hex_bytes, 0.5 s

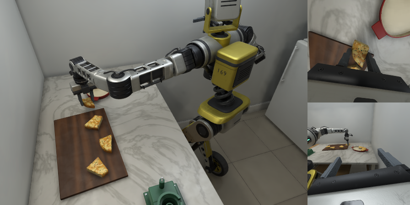R 277 472 1296, -93 7 -37, -37 -17 91, 110. L -334 691 848, 0 100 -1, 85 0 52, 45. Base. Camera 760, 0 64 77, 100 0 0

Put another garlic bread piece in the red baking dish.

80080080080080080000095F99281C7F18133A599E800800800
